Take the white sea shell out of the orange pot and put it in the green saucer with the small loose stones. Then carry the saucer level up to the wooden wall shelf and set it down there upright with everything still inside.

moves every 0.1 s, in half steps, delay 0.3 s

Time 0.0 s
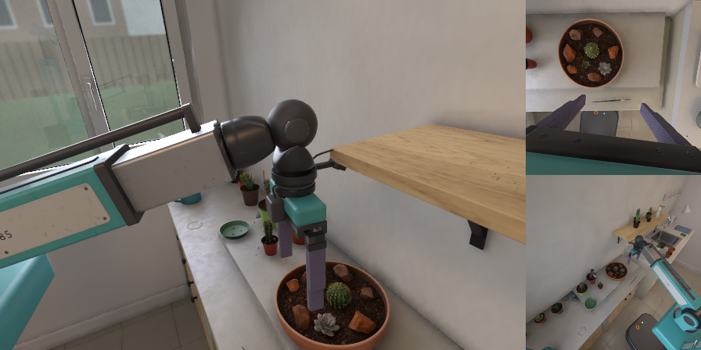C522 R509594354500600500527500404128e485530351

hold
R499500509501498497500
R498500520501496493500
R496500543505494485500
R493500568508490477500
R489500589509486475500
R487500600510484472500
R486500607511482474500
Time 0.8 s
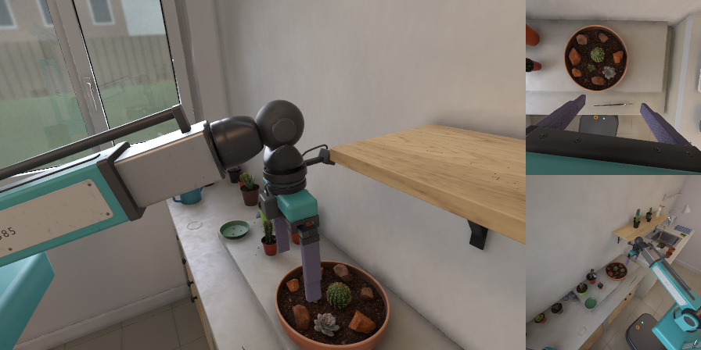C522 R508595363510599504532500405128e477531356

R485500610509482479500
R485500610508482484500
R482500609508482488500
R479500608506482493500
R479502608505484496500
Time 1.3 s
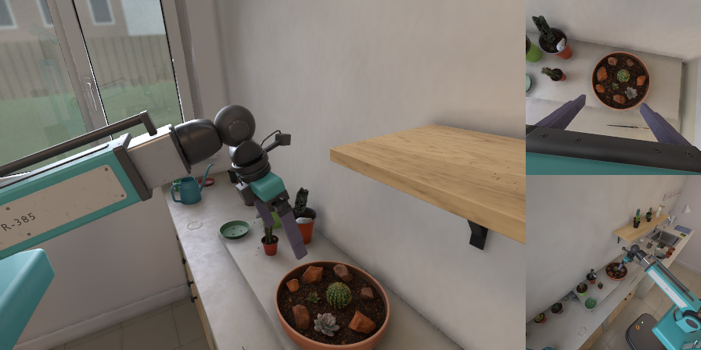C522 R504595391529594515547499412128e460534373

R479502606504484498500
R479502606502482499500
R479502602500482500500
R480502593500484500500
R484502571503488501500
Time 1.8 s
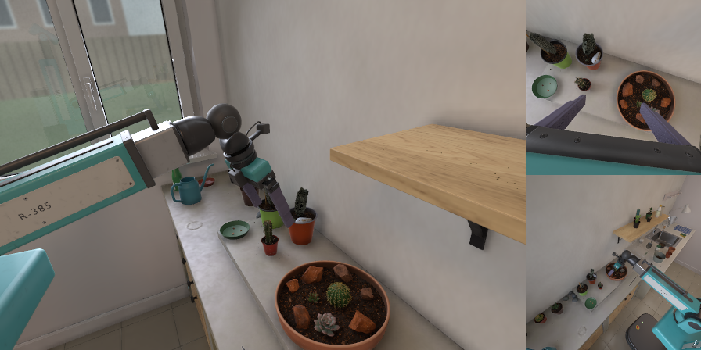C522 R497595420530593522560500420128e455535393

R491500547503492501500
R495500524
R499500507500498500500
hold
hold
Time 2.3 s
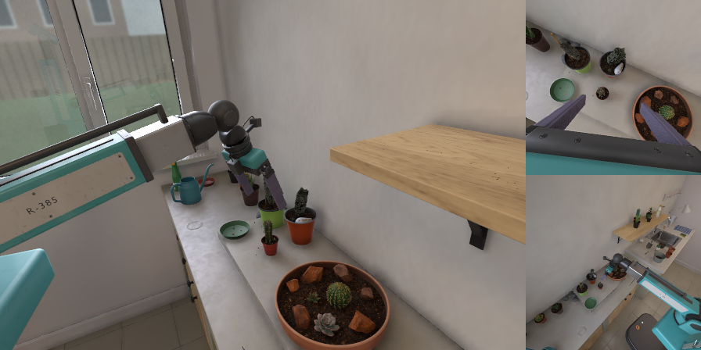C522 R494595437528593525567500426128e454535406

R501500502500498500460
R509506505498492501460
R516514508497484503460
R526520511493474505500
R531524513492468506460
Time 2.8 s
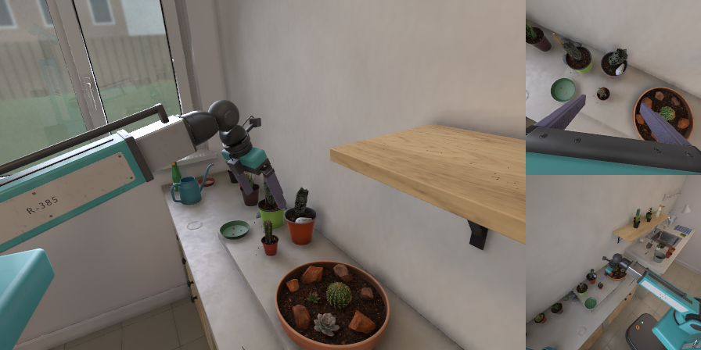C522 R494596438527593525570499428128e456536406

R534526514489466505467
R532526515489466505500
R533526512490468502500
R533528512490468502500
R533526512490466502500
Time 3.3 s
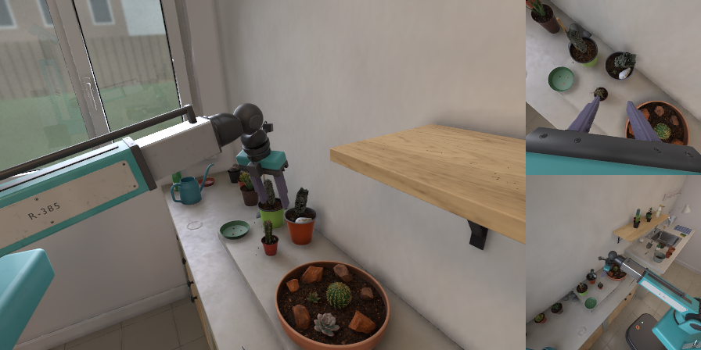C522 R502602441515596523587498451063e471539412

R536526513489466500500
R535526512489466500500
R533526512489466500500
R535526512488466498500
R536526513488466498500
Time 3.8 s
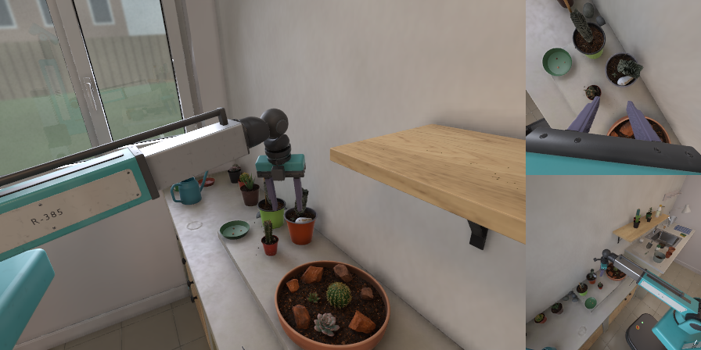C522 R511610445507598517598496481063e485544419

R536526513490468497500
R536524513490468496500
R531520511492472497500
R523516508495480498500
R512508504497488497500
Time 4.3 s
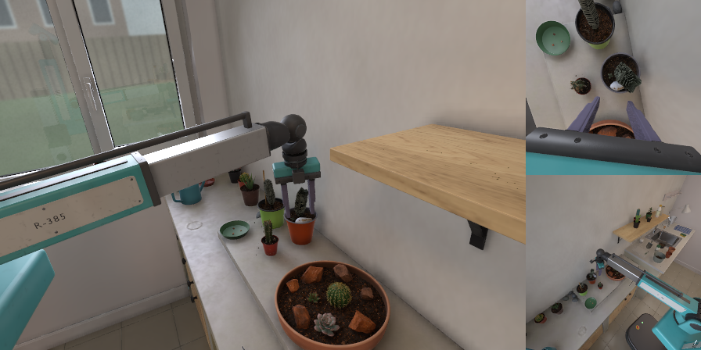C522 R521617448505599509599494513063e496549428

R504502500
R500500500
hold
R503500501499502498500
R510502503500504489500
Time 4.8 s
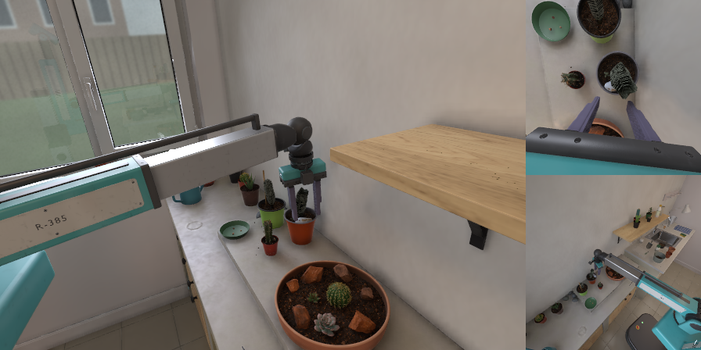C522 R524619449506600507597493523063e499551431

R517504504501506476500
R522506506502508467500
R526506506501510465500
R525508507500508470500
R518510508501506476500
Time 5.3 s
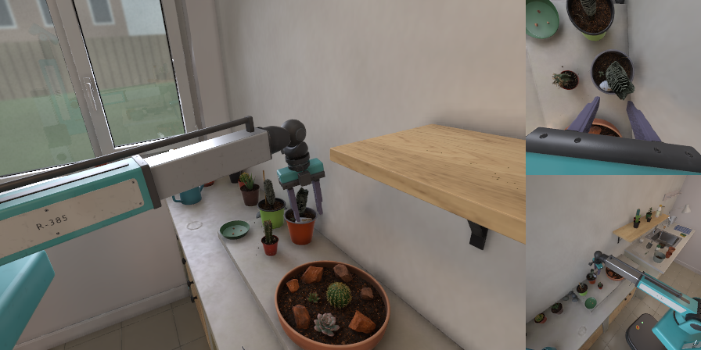C522 R527620450521598507596478519063e492553431

R510510509500504485500
R505508511
R502504514
R500500515
R500500515
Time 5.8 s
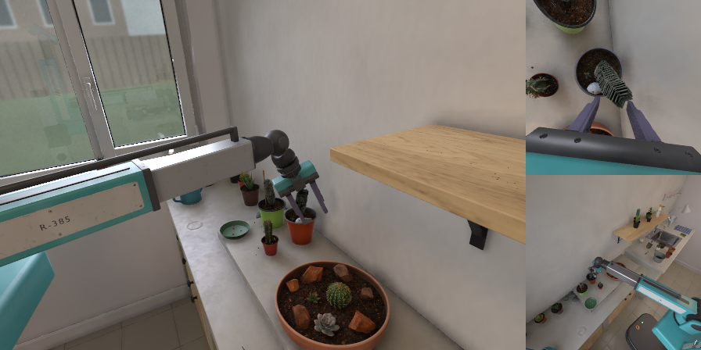C522 R531622453539592506591461514063e484558434

R500500515
R502500514
R501498513
R500494504503498503500
R497490497506496508500
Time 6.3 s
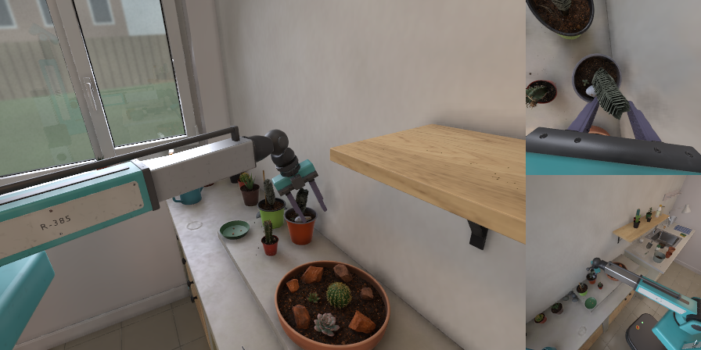C522 R531622457539592506591461514063e485558438

R492496497511492517500
R487504505516488524500
R485506511518484527500
R486506512518484529500
R486504512520486528500
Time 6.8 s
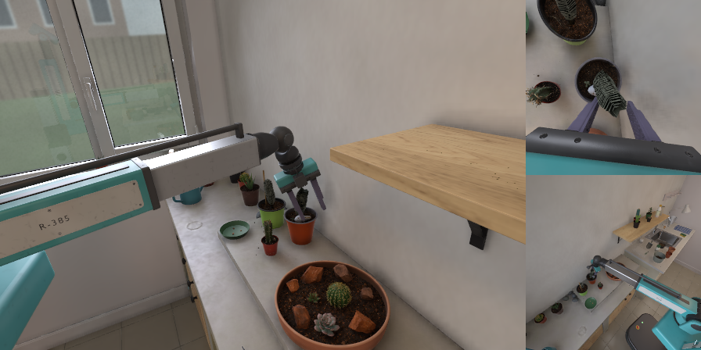C522 R530622458528595515594470517063e490556433

R485504511520486528500
R484504509518484529500
R485504511518484527500
R487502510517486525500
R488500507516488524500
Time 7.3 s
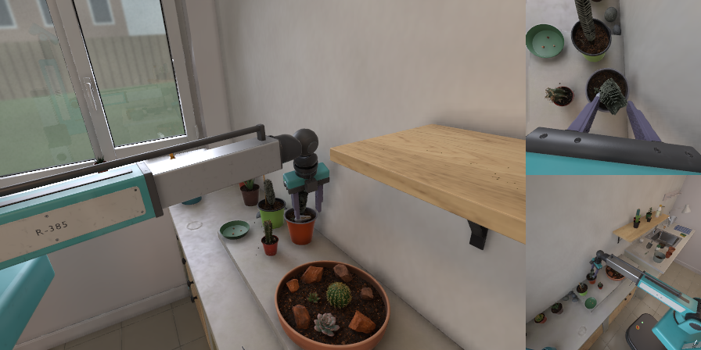C522 R526623461498594533596492527063e505557425

R494498502510494513500
R498500501504498505500
hold
hold
R497510503495504498500
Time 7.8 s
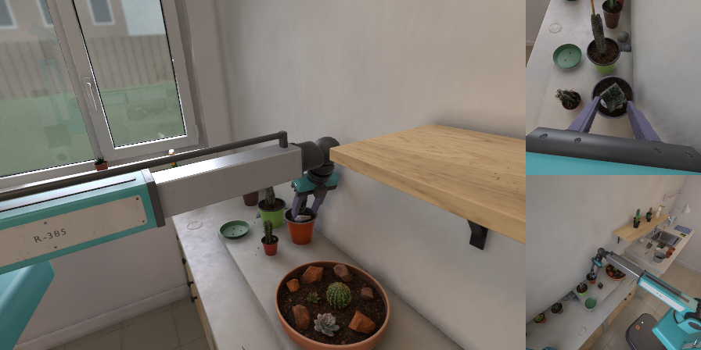C522 R523623462481588542594504535063e515561421

R493518505490508497500
R492518508491508499500
R496516506
R498514505
R500512504
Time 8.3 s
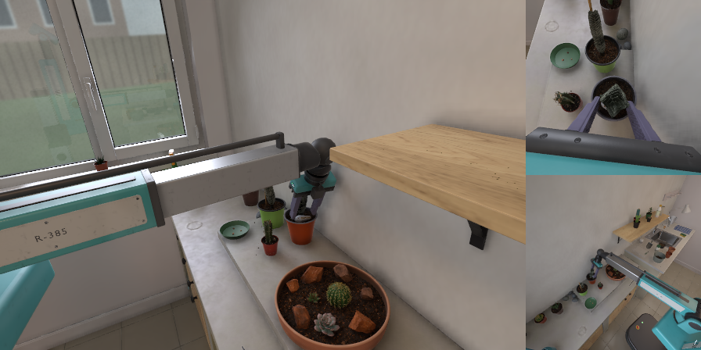C522 R522626463483591539595504531063e512562424

R500506504
hold
R500500500500500500497
R500500500500500500497
R500500500500500500497
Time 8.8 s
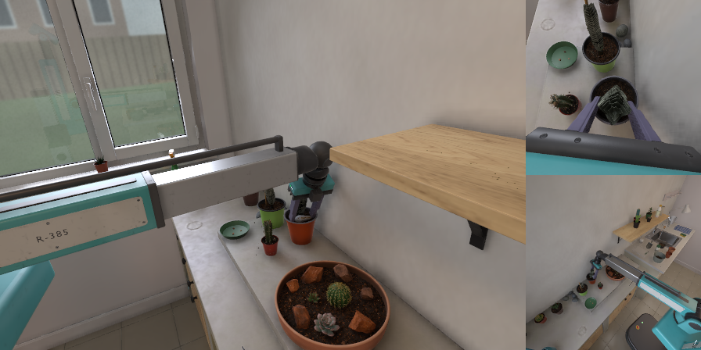C522 R522628464483591539595505531063e512564425

R500500500500500500497
R500498500500500500497
hold
R500500500500500500497
hold
R500498500500500500497
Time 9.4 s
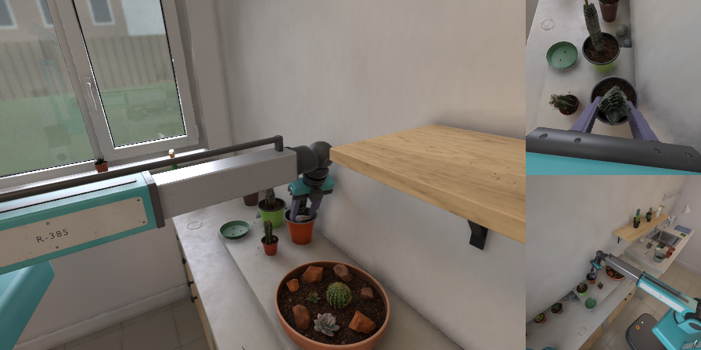C522 R522628464483591539595505531057e512564425

R501492497500500500497
R502488495500500500497
R503484490500500500497
R503482486500500500497
R505480481500500500497
R505478474500500500497
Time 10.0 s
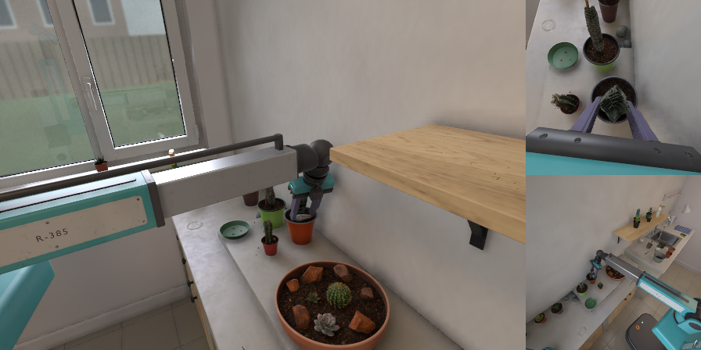C522 R522627464483591539595505531057e512563425

R503472466500500500497
R502470462500500500497
R502474467500500500497
R502482478500500500497
R502492488500500500497
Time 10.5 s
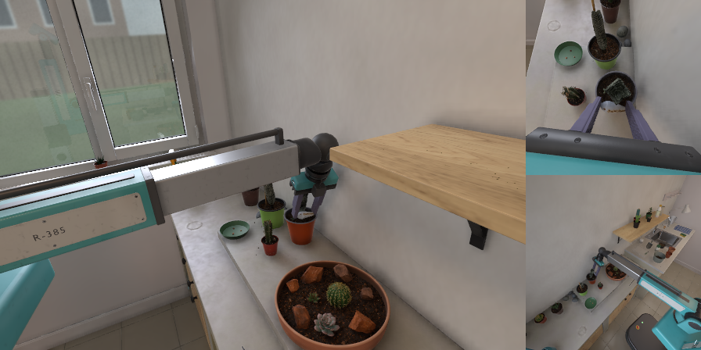C522 R523620456483591539595504531057e512557417

R501498497500500500497
R500500500500500500497
hold
R498498501
R490496497500502500500
R477490492500506500500
R455482484500512500500
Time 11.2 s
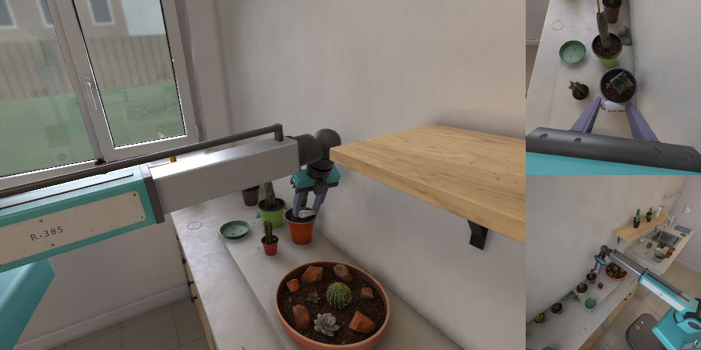C522 R523617452484591539595504531057e512554414

R433474478500518500500
R415472477500522500500
R404474483498524501500
R401482495499524503500
R400492509501524502500
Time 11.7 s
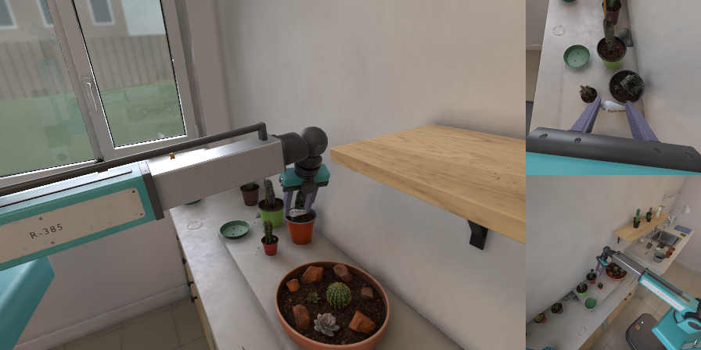C522 R512613449488591540598504520057e495550408

R402504525500524500500
R408516540500524500500
R420528557501524502497
R430538568501524502500
R443544573500524500497
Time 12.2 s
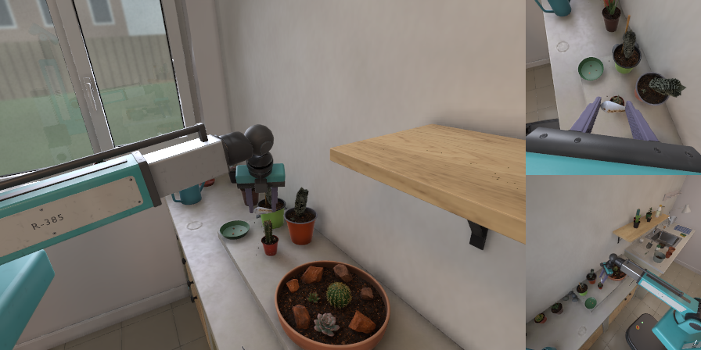C522 R485611451498591542600504497057e463550409

R451548576500526500497
R460552581501526502497
R464554582501524502500
R473550576500522500500
R478544567500520500500
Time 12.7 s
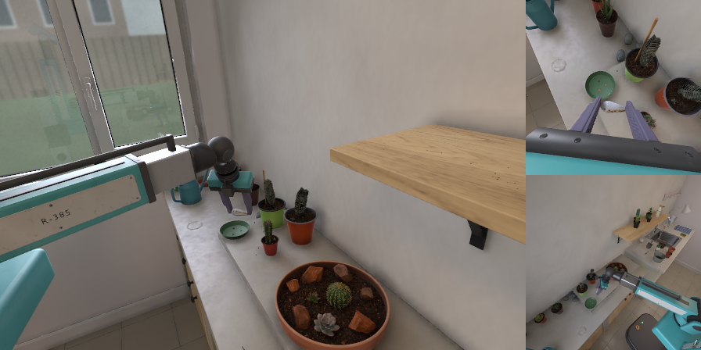C522 R468622469507591541596504473057e444560425

R486532549502514499497
R493520531502508499500
R496508512
hold
R500500500
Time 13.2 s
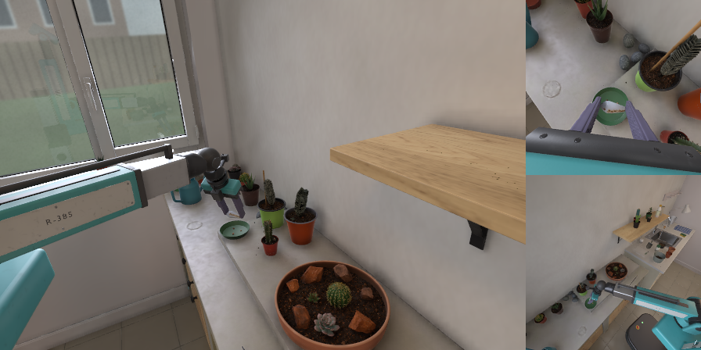C522 R462634487515591539590504457057e436569440

hold
R500502500
R499508498
R498518496
R498534494
R495544493
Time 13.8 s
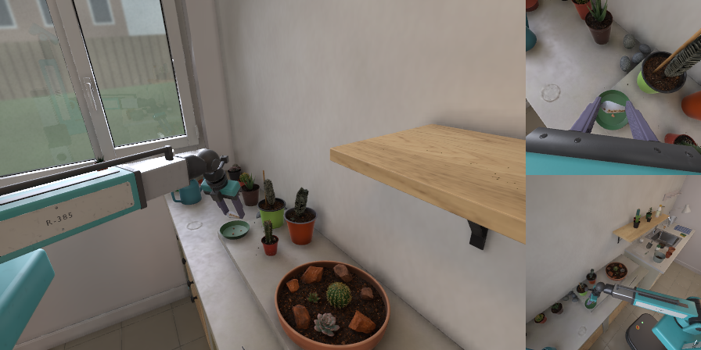C522 R462635488515591539590504456057e436570440

R496542495
R498536496
R500526500
R500520500
R500514500
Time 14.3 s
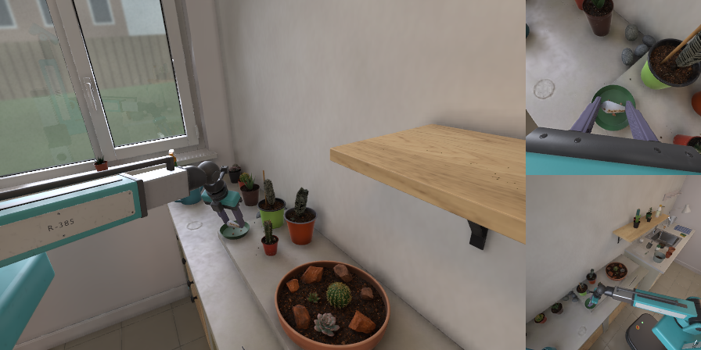C522 R461645486515591540590504457057e435578439

R500510500
R500506500
R500502500500502500510
R500500500500502500507
hold
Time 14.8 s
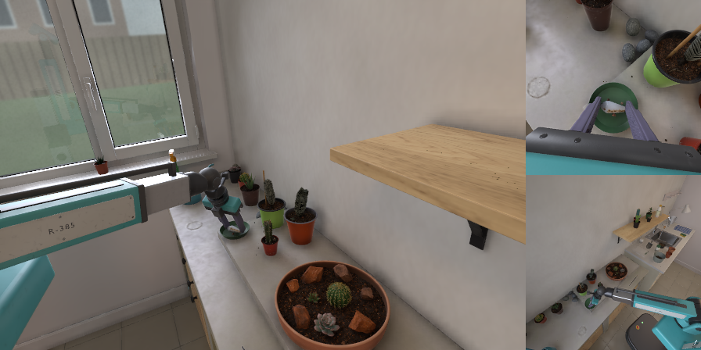C522 R461649486515591539590504456057e436582439

hold
hold
hold
hold
R500492500
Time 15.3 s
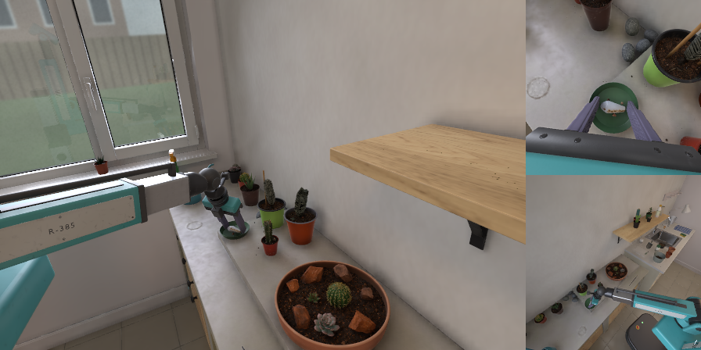C522 R461649486515591539590504456064e435582439

R500480500
R500470500505500496500
R502464499509500490540
R501470497514498486540
R501480497515498485540
R501490497511500491540
R500496500505500496540
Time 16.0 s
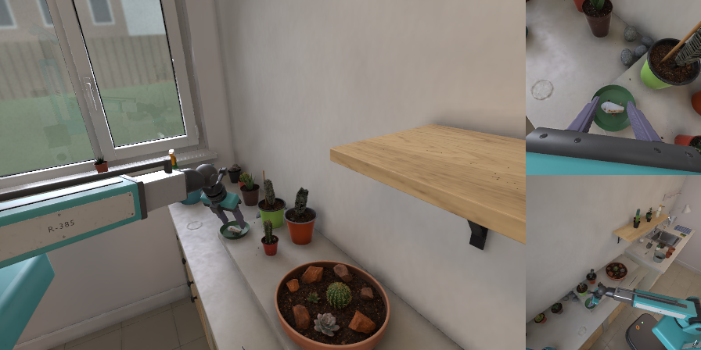C522 R461642486519588543590502456064e432577435

R501500502500500500532
hold
hold
hold
R500510500
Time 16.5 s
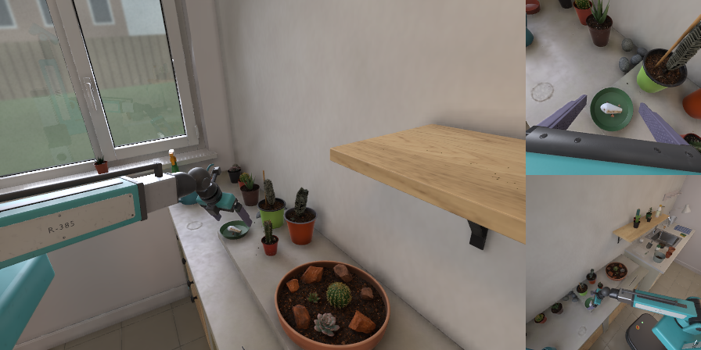C522 R461641486524584549590500457126e429578432

R500524500500500500497
R500530500
R500530500
R500528500
R500522500
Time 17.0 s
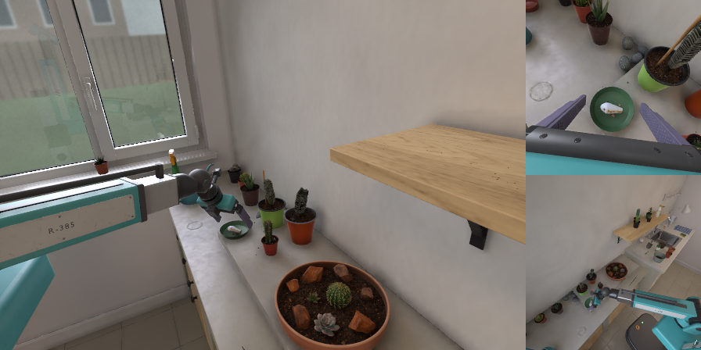C522 R461644486524584549590500457126e430582432

R500514500500500500497
hold
R500500500500500500497
hold
R500500500500500500497
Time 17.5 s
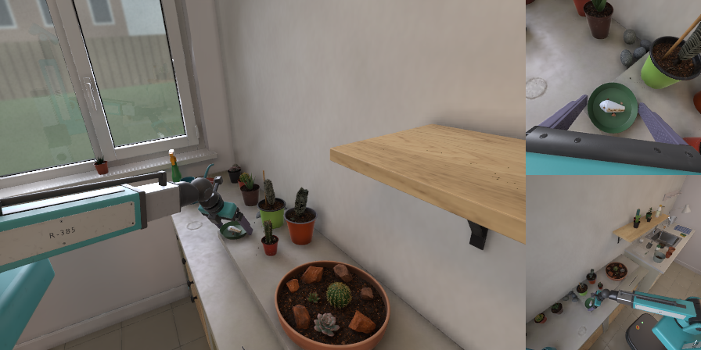C522 R461650486524584549590500457120e430586433

hold
R500500500500500500497
hold
R500498500500500500497
hold
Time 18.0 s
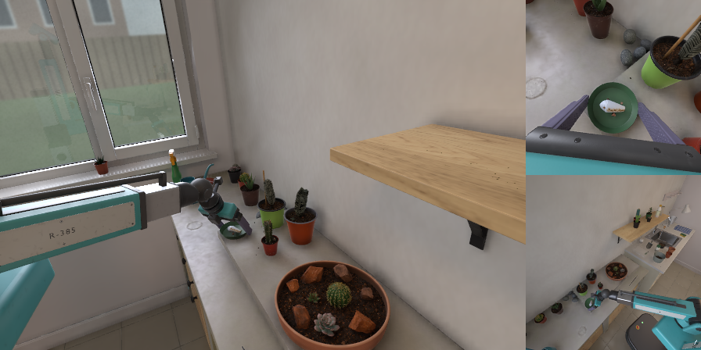C522 R461650486524584549590500457111e430586433

hold
hold
R500494500
R500486500
R499478498
R498472496
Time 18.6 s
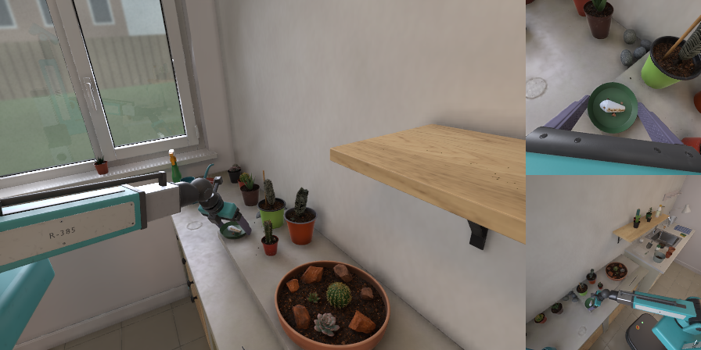C522 R461649486524584549590500457110e430585433

R498460494
R495452493
R494450492
R494452492
R495466493
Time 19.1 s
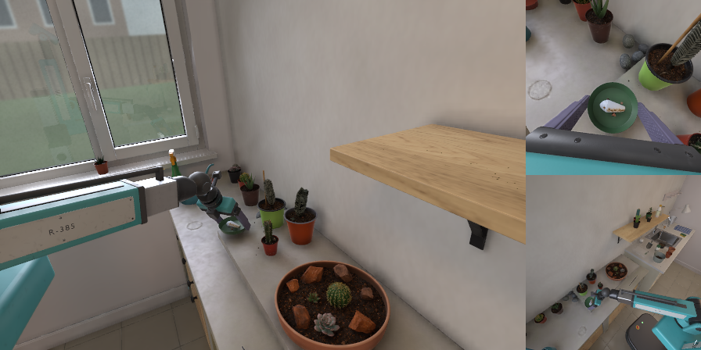C522 R461641485524584549590500457110e429578431

R497480497
R500490500
R500496500
hold
hold
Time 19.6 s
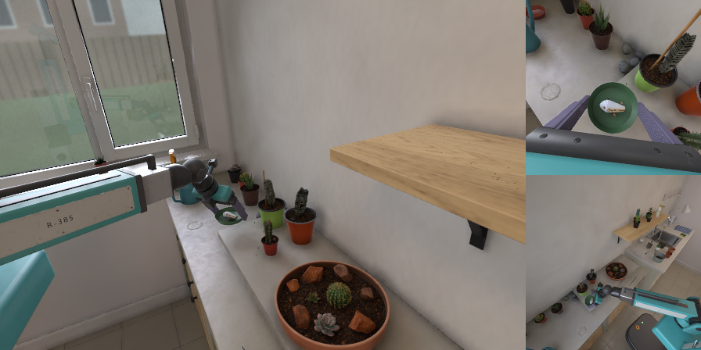C522 R459632484524584549590500457110e428571430

R505494496500502500500
R509484490
R515470479500504500500
R520456470500506500500
R529440460500510500500
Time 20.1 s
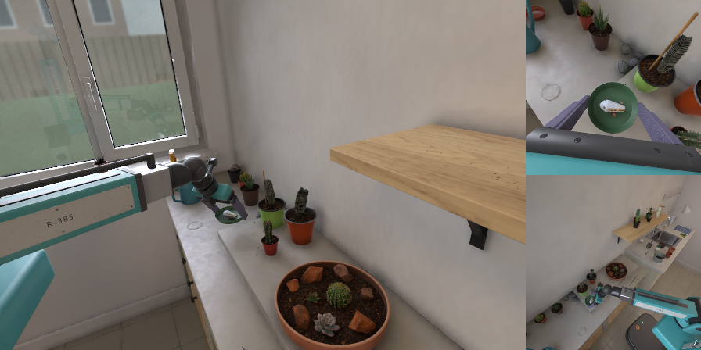C522 R460630483524584549590500456110e428570429

R539426452500512500500
R543420446500512500500
R543416441500514500500
R543414441500514500500
R543414441500514500500
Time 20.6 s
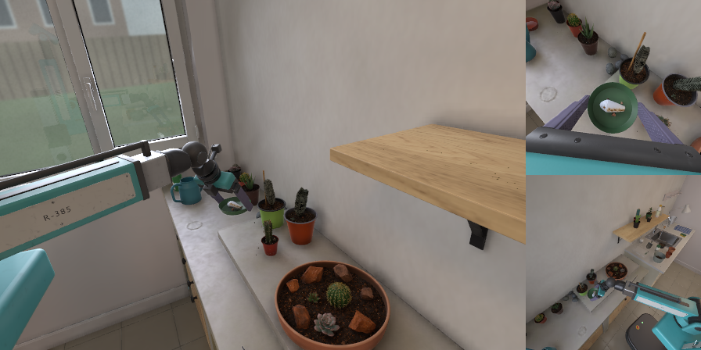C522 R469613471528584546586500448110e432556420

R545416441500512500500
R547416440500512500500
R546416438499514498500
R546418438499514498500
R546418438500514500500
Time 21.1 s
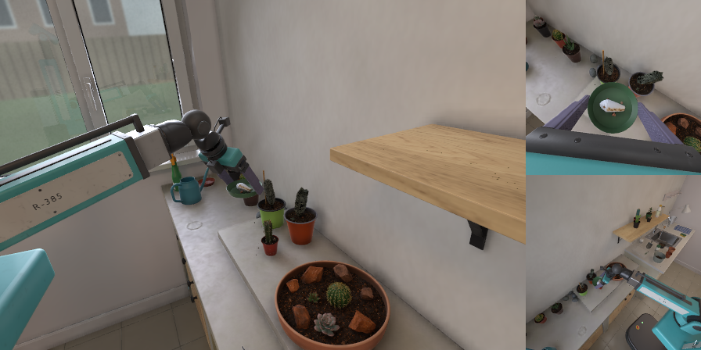C522 R481590455533584543579501438110e439537409

R548418437500514500500
R549420435500514500500
R549422435499514498500
R550424432499514498500
R550426432500514500500
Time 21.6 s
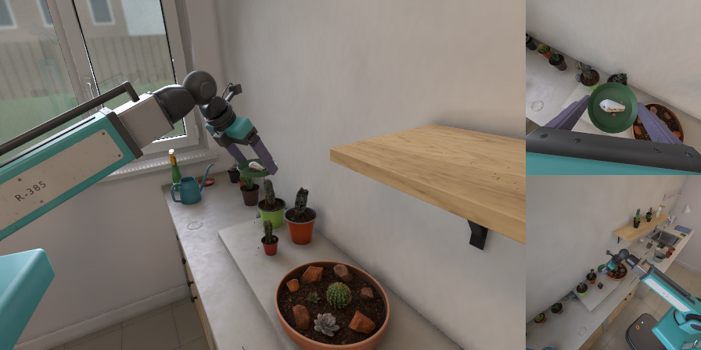C522 R493568438538584538570501429110e447518398

R552428431500512500500
R553430429500512500500
R554432426499514498500
R554434426499514498500
R555438423500514500500
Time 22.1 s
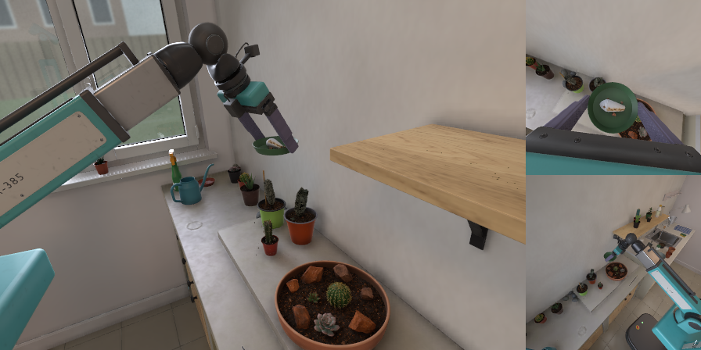C522 R507548419543584534561501421110e457501386

R558442420500514500500
R559448417498514501500
R561452417497514499500
R562458414499514498500
R563466411499514498500
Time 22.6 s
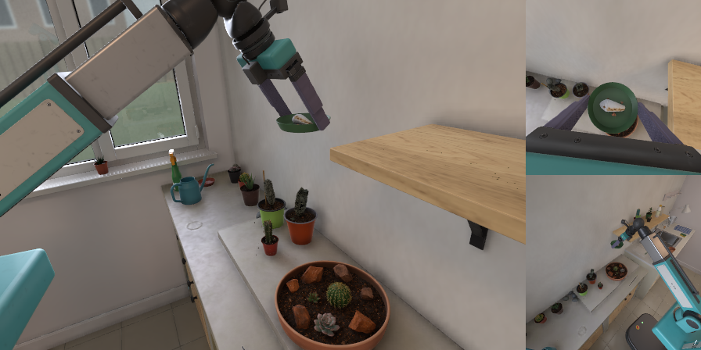C522 R523532398546584528550501414110e470486372

R565474411500514500500
R567482410500514500500
R566494408499514498500
R566504408499514498500
R561514412500512500500
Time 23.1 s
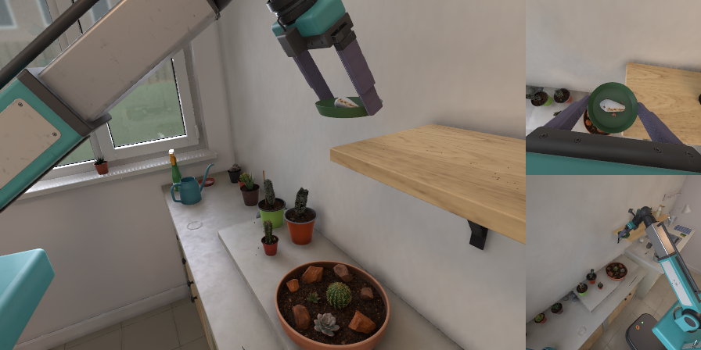C522 R540523375550584522539501408110e485477356

R556522421500510500500
R547526435
R536524451
R523516467497502499500
R513510479
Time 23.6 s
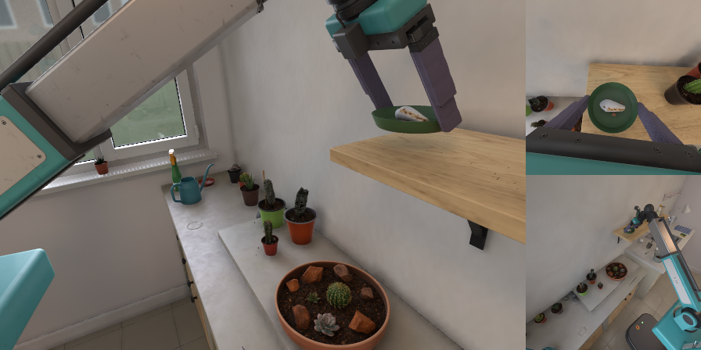C522 R556527353551584517531501405110e498480340

R507504491
hold
hold
hold
hold
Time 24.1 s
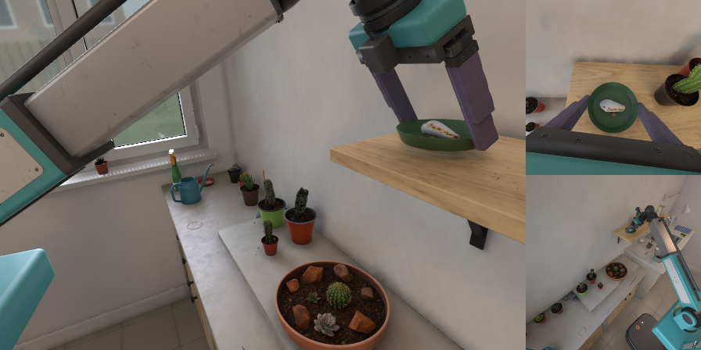C522 R560530347552584516530500405110e501483336

R500504500
R500508500
R500510500
R500510500
R500510500
R500510500
R500508500
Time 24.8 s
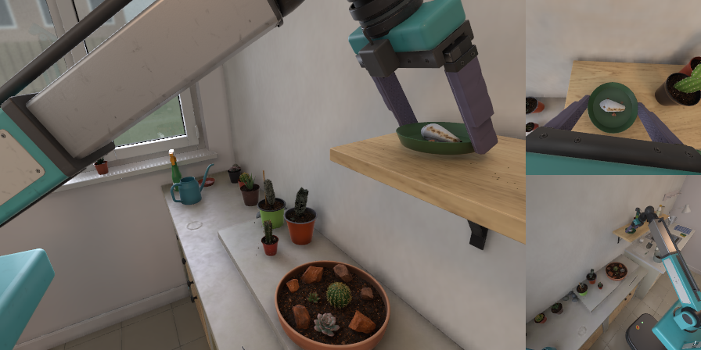C522 R560532347552584516530500405110e501485336

R500506500
R500506500
R500506500
R500506500
R500506500
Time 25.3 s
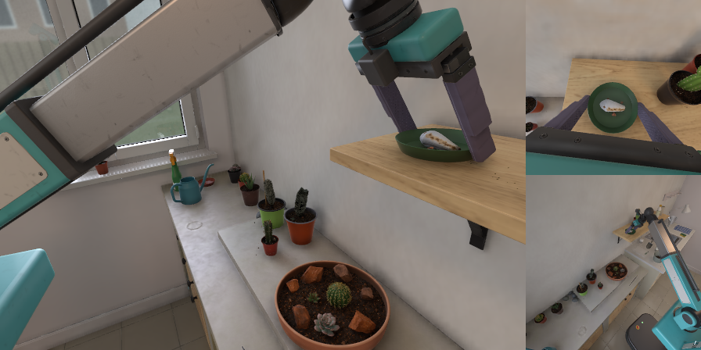C522 R560534347552584516530500405110e501486336

R500500500
hold
hold
hold
hold
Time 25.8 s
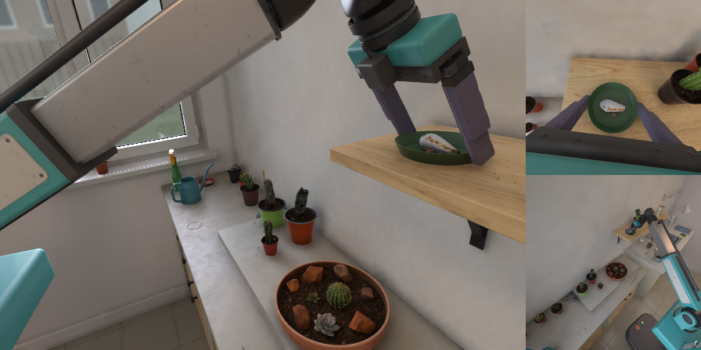C522 R560535347552584516530500405110e501487336

hold
R500500500500500500518
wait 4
R497492499
R490484497
R480472493
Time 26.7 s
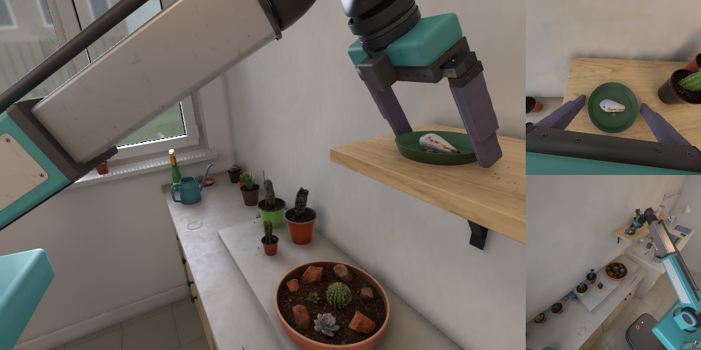C522 R560535347552584516530500405128e501487336

R470462491
R453454487
R437450483
R429452480
R433456480
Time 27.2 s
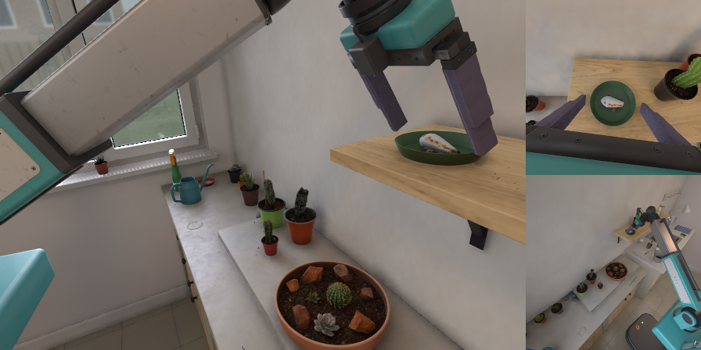C522 R555528346552584516530500404128e495480334

R448468485
R468480490
R485490495
hold
hold
